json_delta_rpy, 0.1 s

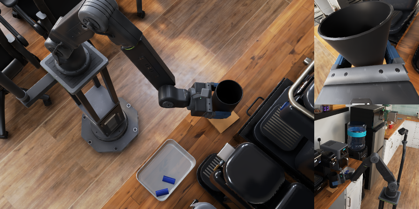R 529 205 113, 74 66 -17, 66 -75 0, 79. Camera 585 -171 966, -23 25 -94, 74 67 0

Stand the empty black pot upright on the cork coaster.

{"arm": {"position": {"x": 8.5, "y": -0.4, "z": -10.0}, "grip": 0.74}}
